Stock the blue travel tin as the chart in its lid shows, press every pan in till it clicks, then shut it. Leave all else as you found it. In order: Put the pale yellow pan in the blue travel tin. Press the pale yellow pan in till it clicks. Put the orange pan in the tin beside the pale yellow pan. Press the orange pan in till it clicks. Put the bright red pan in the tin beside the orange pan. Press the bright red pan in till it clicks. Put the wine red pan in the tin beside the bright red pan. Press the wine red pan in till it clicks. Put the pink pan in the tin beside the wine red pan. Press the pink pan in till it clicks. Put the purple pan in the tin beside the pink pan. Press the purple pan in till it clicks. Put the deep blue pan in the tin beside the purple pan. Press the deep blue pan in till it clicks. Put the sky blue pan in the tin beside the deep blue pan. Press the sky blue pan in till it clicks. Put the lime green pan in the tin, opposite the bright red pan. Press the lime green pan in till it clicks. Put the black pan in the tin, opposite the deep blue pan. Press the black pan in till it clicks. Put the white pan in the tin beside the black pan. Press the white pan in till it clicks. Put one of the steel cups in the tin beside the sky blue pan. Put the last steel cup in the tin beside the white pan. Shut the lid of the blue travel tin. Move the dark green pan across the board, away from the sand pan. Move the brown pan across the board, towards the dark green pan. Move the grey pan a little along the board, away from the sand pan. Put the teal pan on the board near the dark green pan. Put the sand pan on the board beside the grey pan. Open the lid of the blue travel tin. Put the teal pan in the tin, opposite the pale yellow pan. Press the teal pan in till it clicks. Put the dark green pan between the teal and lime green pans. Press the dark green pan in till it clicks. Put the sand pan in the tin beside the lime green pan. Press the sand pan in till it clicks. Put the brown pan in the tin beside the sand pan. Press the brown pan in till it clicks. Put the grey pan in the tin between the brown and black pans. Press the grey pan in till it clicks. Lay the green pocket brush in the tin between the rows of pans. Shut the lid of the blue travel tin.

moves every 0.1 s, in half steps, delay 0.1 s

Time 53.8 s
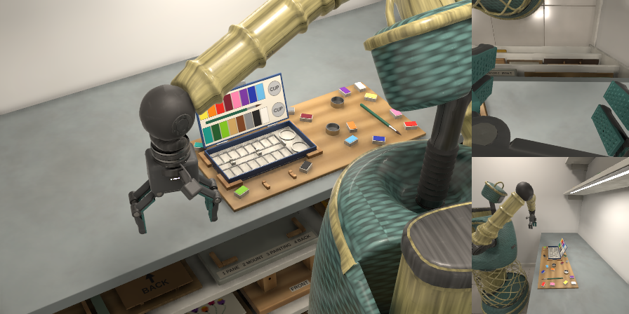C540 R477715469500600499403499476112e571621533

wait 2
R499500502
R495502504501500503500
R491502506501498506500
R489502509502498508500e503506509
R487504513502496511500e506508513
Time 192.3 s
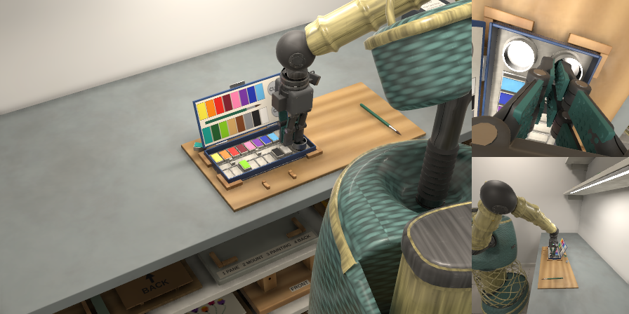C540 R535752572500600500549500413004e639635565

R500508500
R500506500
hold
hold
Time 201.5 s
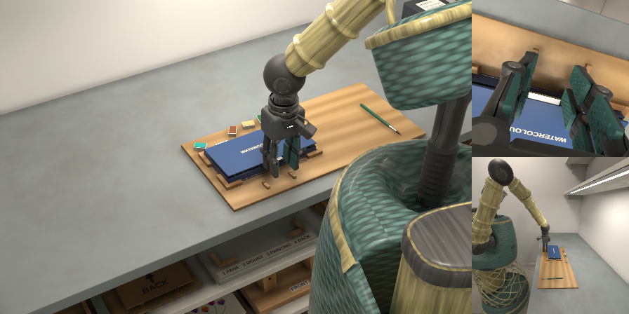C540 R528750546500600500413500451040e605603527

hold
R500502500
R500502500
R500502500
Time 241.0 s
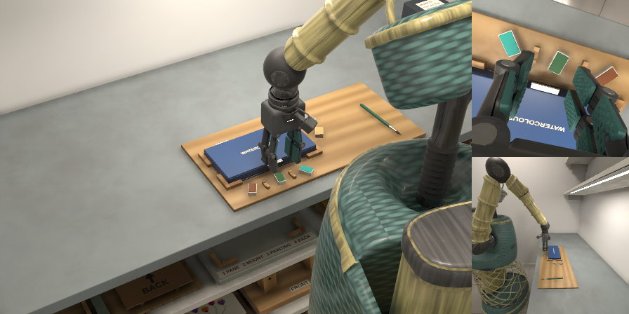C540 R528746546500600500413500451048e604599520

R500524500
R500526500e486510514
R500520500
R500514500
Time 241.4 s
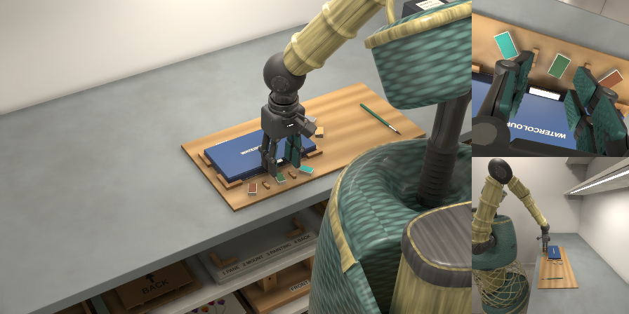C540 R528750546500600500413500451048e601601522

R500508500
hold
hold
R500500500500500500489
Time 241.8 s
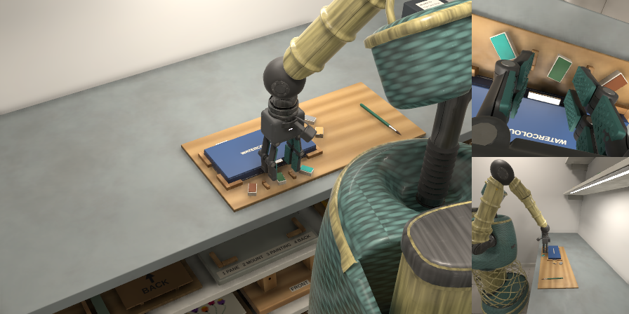C540 R528751546500600500413500451048e600601522

hold
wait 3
R500498500500500500497
hold
hold
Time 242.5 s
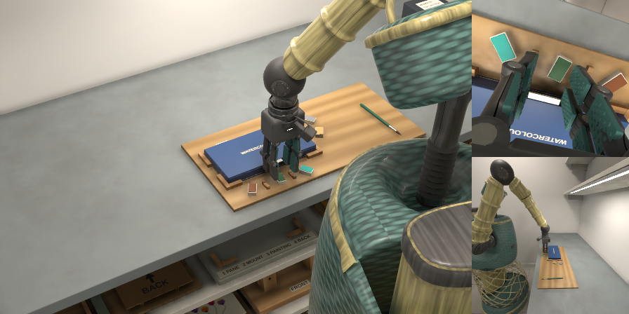C540 R528751546500600500413500451040e600601523

hold
R500490500
R500478500
R499464502
R497456505
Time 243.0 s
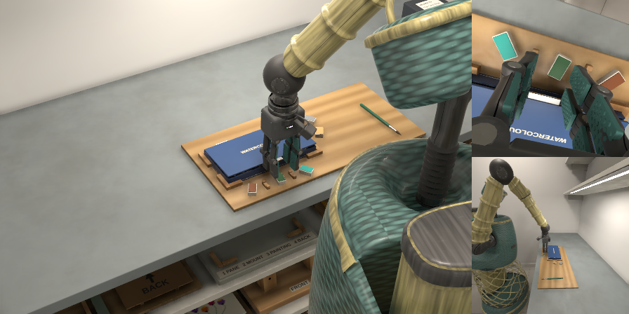C540 R528748546500600500413500451040e603600521

R493450510497500498500
R489446517493500496500
R486444524491500496506
R483446529491500496500e526510527
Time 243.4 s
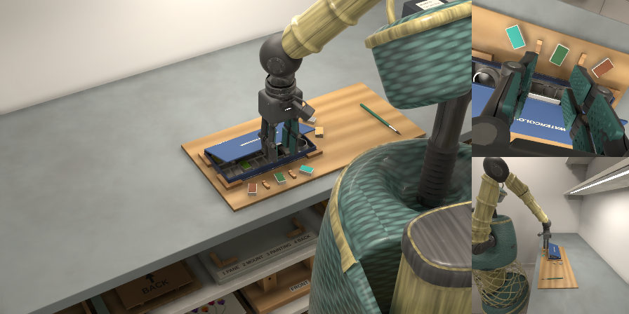C540 R526737549503600496413501450040e609599522

R480452534491500496500e516516530
R477456538491502496500e506518530
R474460543489502495500
R472466546487500494500
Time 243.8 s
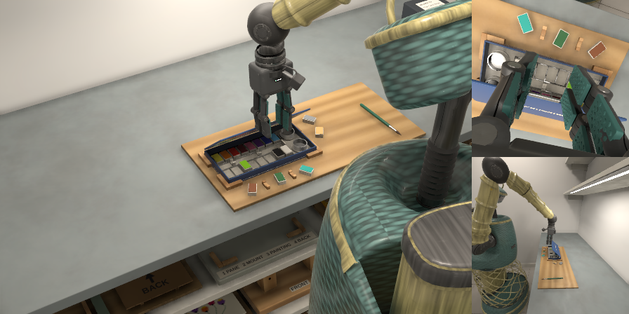C540 R521725558508599487413500451040e611603529

R471472548487500494500
R470478549489500495500
R467484553489500495500
R467490553487500494500
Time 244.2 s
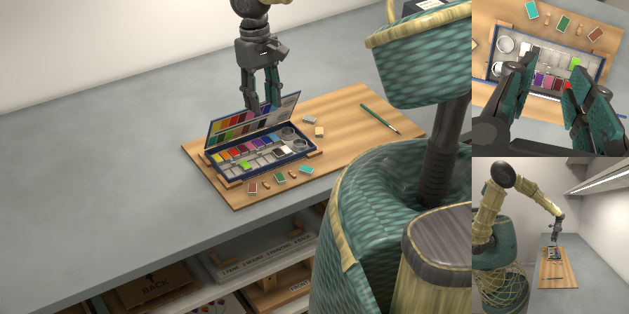C540 R516719567512597479413500450040e605609537

R469496551487500494500e464544543
R472502546490502493500e466544540
R476506539491502496500
R479508532492500497500
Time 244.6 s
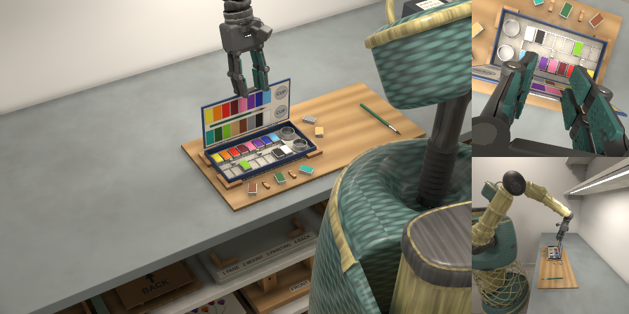C540 R510718579517594469413500451040e597618545

R483508525495500497500
R485508519495500497500
R488508514
R492506509497500501500
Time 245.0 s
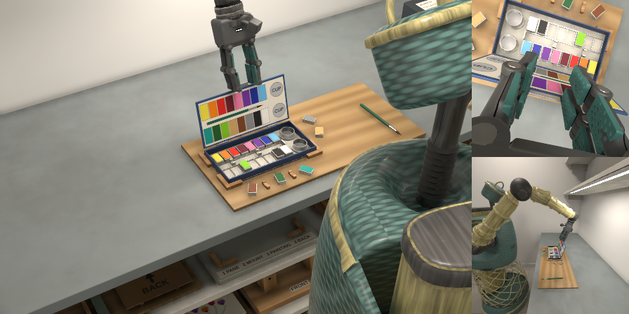C540 R507719584520592466413500451040e593623549

R495504504
hold
R498502499500500500500
hold
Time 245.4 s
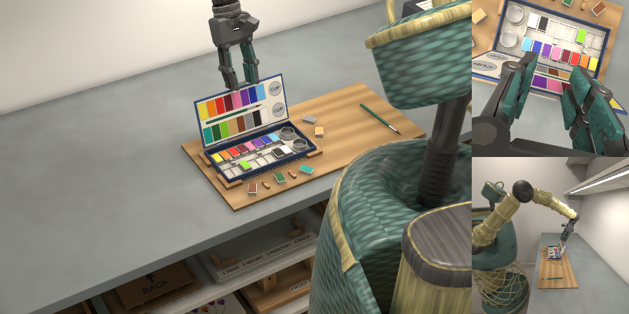C540 R506720585520592465413500451039e592624549

R499502497500500500510
R499502497500500500507
hold
hold
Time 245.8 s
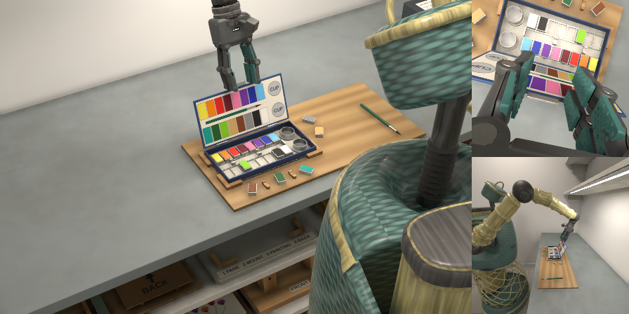C540 R506720585520592465413500451047e592624550

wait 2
R500494500
R500484500
R498472499
R501468498
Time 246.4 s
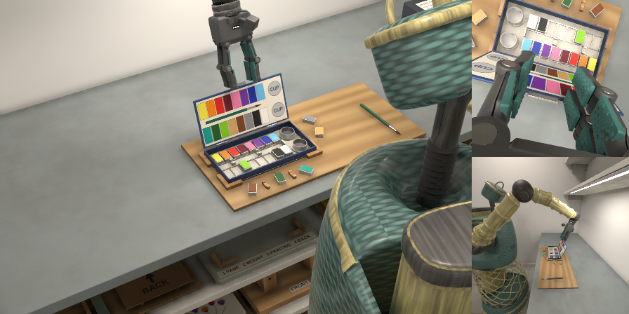C540 R506717585520592465413500451047e592623549

R508482491500494500500
R517502482500486500500
R521516476500476500500
R524524475500468500491e515496503
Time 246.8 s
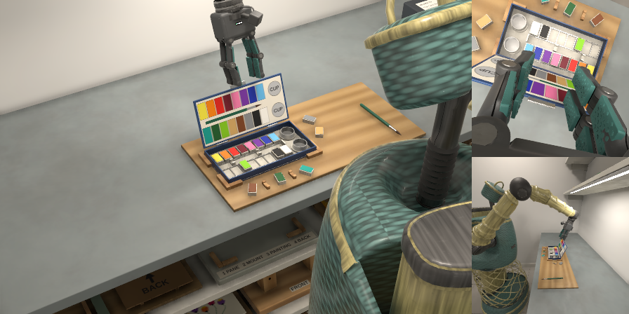C540 R509716581523592468418500442047e595621547

R524526475500464500500e514498504
R522524478500462500500e511498502
R519522479502462501500e510496499
R518522481502464501500
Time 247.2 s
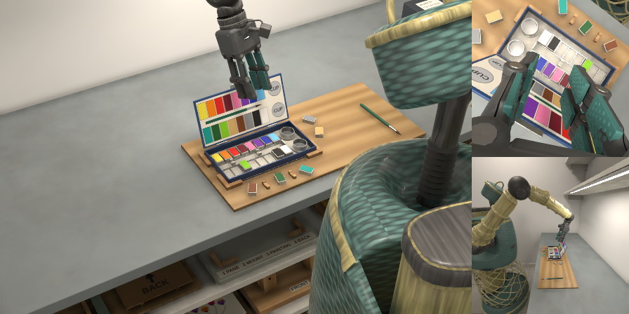C540 R514722576530592476438500422038e597620548

R518520481500464500500
R517520482500464500500
R515520484500464500500
R515520484500464500500
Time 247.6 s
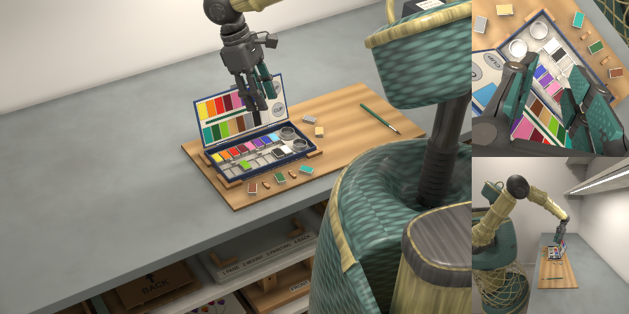C540 R518726573535592485461500408038e599619547

R517520482500464500500e514500504
R515518484500462500500
R517518485499462502500
R515518484499464502500
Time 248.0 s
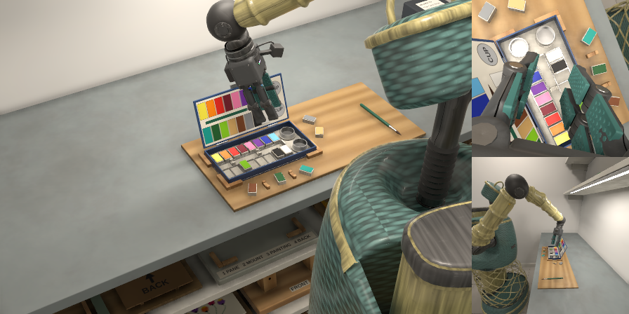C540 R521731569537593496489500401038e602619548

R515518484500464500500
R515518484500464500500e515498503
R517518482499464502500e520500506
R517516482499464502500e521498504
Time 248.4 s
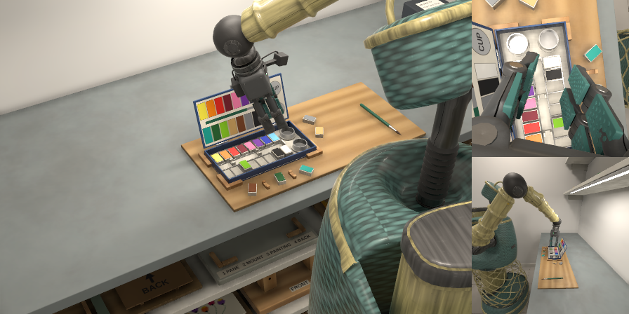C540 R525735566536593506517500401038e605619548

R517516482500464500500e519498503
R517516482500464500500
R518514483499464502500
R518514483499464502500
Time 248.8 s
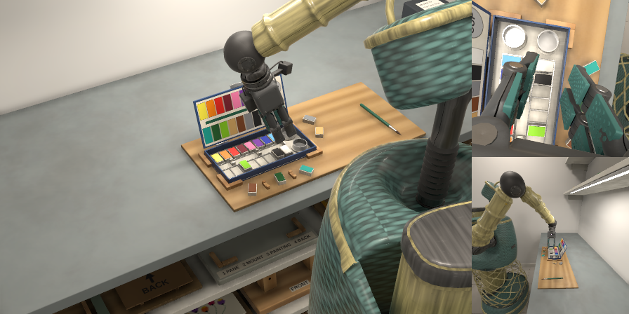C540 R529738562532593515543500410038e609618549

R522514481500464500500
R522512481500464500500e530500505
R525508480499464502500
R525508480499464502500
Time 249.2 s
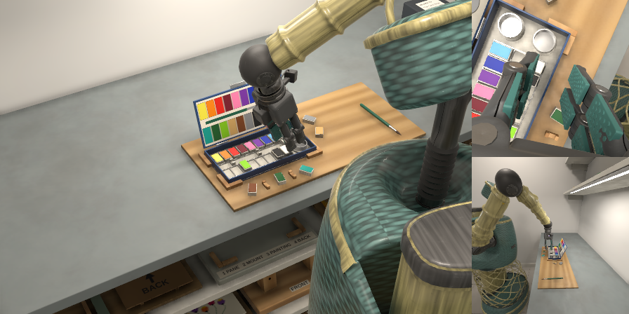C540 R534741558526594523566500425038e616617549

R528504480498464499500
R529504478498466499500e543500504
R530506479499468502500e543502507
R529512481499470502500e537502505
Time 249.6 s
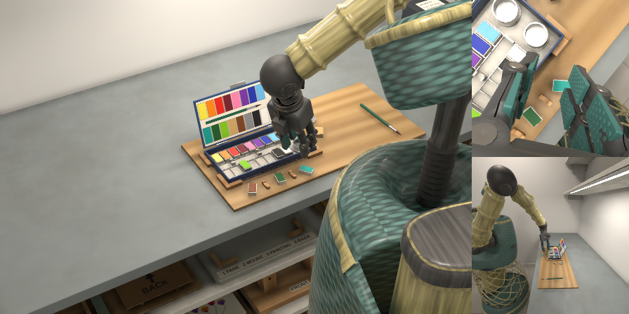C540 R540742554519594529583500445038e624617550

R522518485498474499500e522506507
R514522490498482499500e511510509
R505514496500492500500
hold
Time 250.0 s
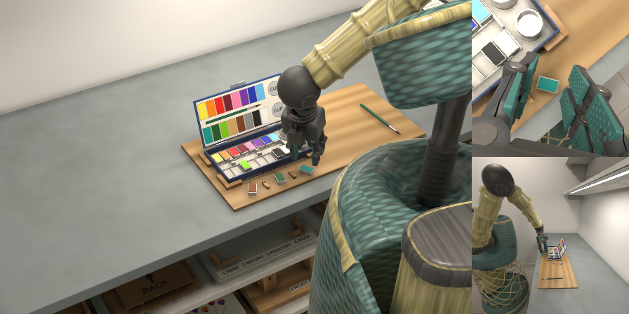C540 R543746551515594531590500457038e627618551

R498500499500500500500
R500500500
hold
hold
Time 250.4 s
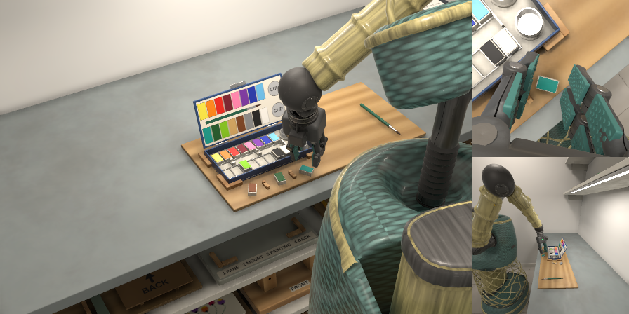C540 R543746551514594531590500457038e628618551

R503514502
R506528506
R504532505
R502524501
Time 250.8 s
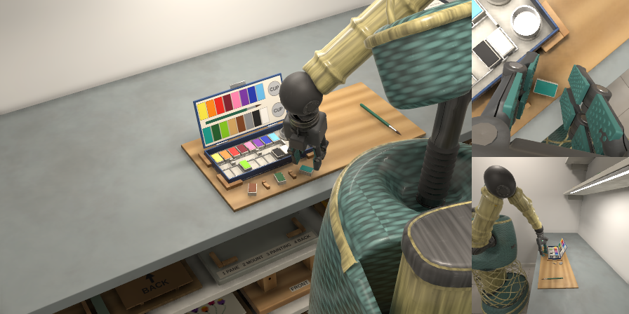C540 R544751552515594531590500457038e626620553

R501514498
R500508500e496508507
hold
hold
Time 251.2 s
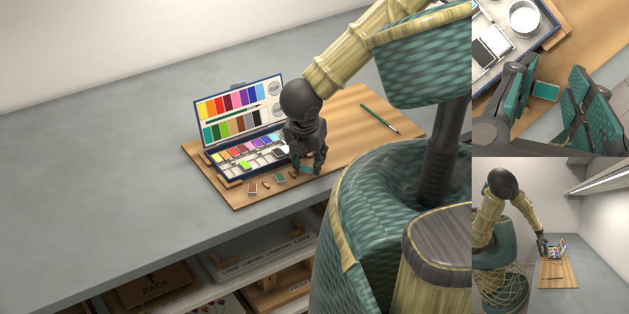C540 R544753552515594531590500457038e624621554

R501500498500502500482
hold
hold
hold
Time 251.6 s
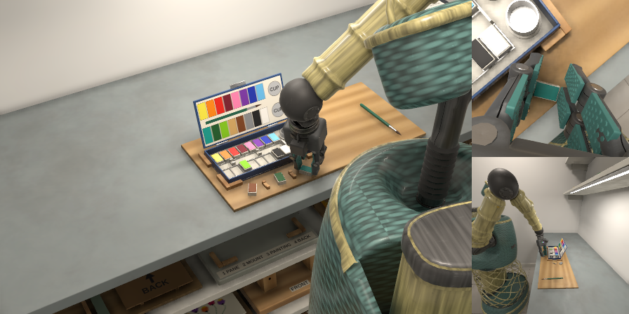C540 R544753552515594531590500456029e624621554

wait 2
R498492499
R498484499
R500472500
R497462501
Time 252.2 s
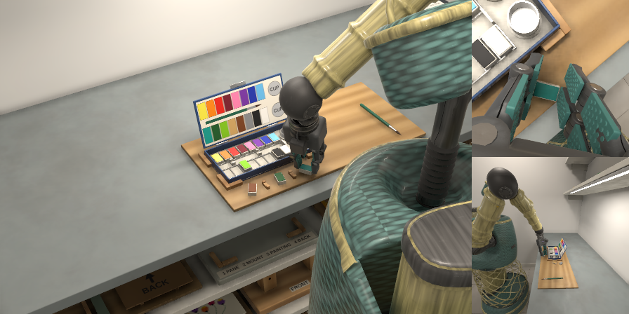C540 R544751552515594531590500456029e626619552

R479460498500506500500e502490489
R459464497500512500500
R438478495498522499500
R422486494500530500500
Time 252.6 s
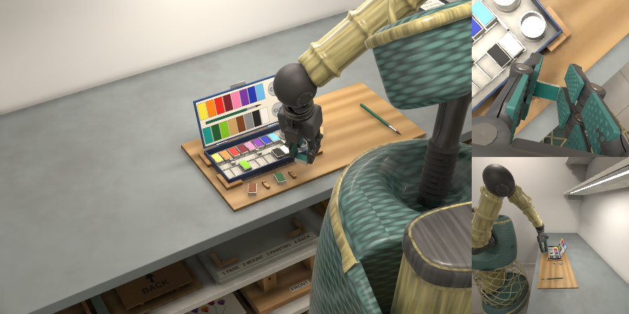C540 R538743552517594530587500450029e621617550

R418494494500532500500e410506491
R421498493500534500500e415512494
R425502494502534501500e418514494
R421502493502534501500e420514490
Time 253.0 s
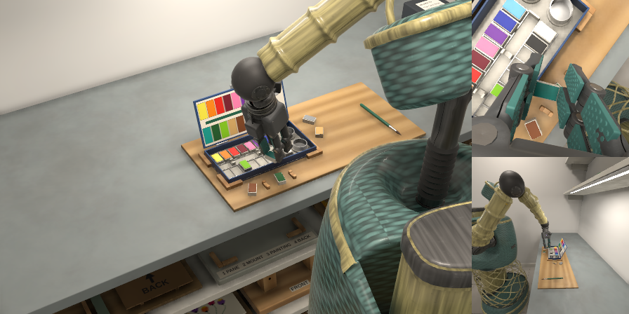C540 R521741550524594524572499430029e602619548

R418504494502532501500e418518489
R421510493502530501500e420524490
R437520494500522500500e434524495
R457526496499514502500
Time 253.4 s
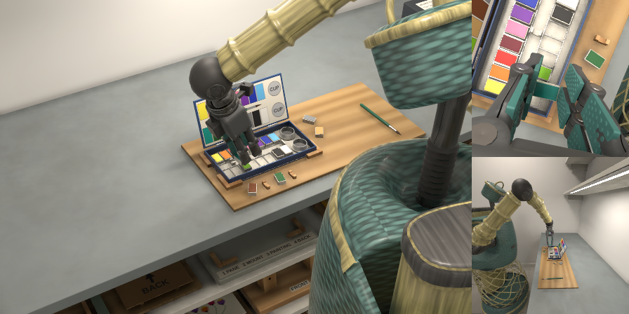C540 R503744549530594518552499415029e585624546

R481518500
hold
R500498500502500501500
hold
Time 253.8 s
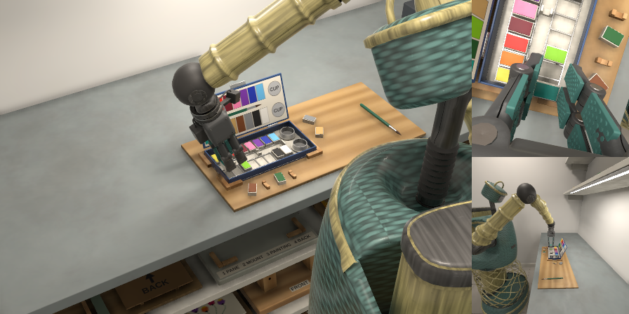C540 R500746549530594517550500413029e582625546

hold
R504510501
R506520499
R503522499
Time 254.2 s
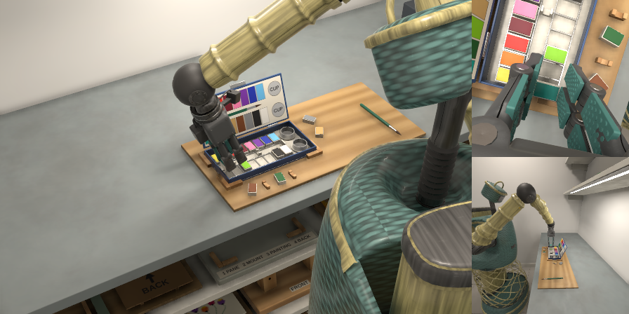C540 R500748549530594517549500413029e581626546

R502518501
R502514501
R500510500
hold
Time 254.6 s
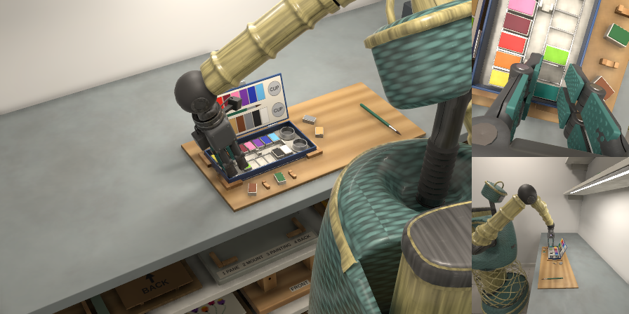C540 R501751549530594517549500413029e580627547

R498502499
hold
hold
R500500500
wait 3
R500500500500500500510
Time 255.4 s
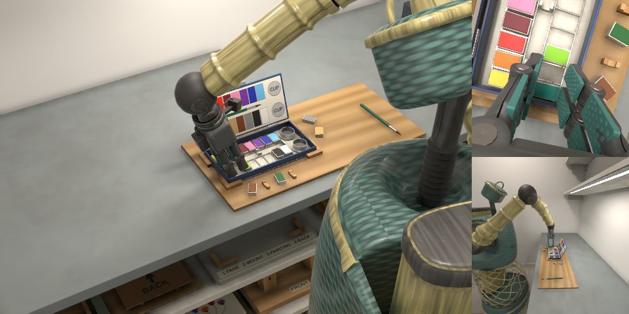C540 R501752549530594517549500413029e580627546

R500500500500500500503
R500498500
R501492498
R503488499
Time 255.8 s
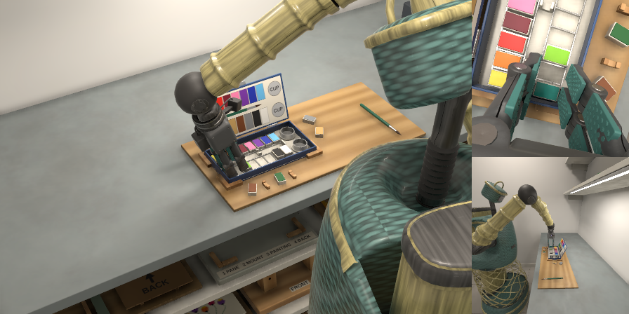C540 R501751549530594517549500413032e580627546

R509488504
R512492508
R508496506
hold
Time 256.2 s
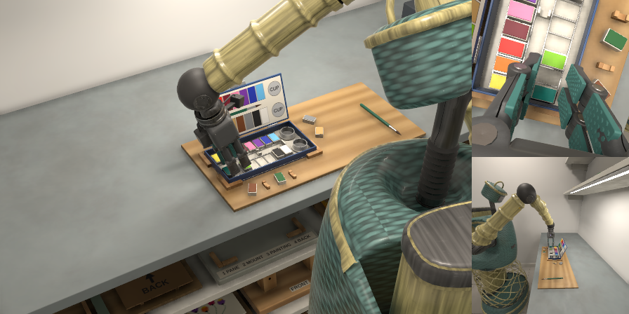C540 R503749550530594517549500413032e583625546

hold
R500500500500502500468
hold
R500500500500500500500
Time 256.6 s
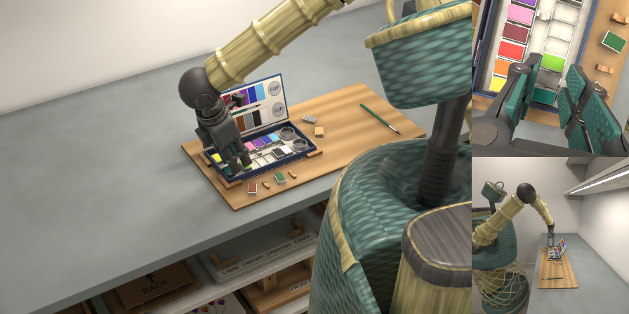C540 R503749550530594517549500413013e583625546

hold
hold
hold
R500506500
R500518500
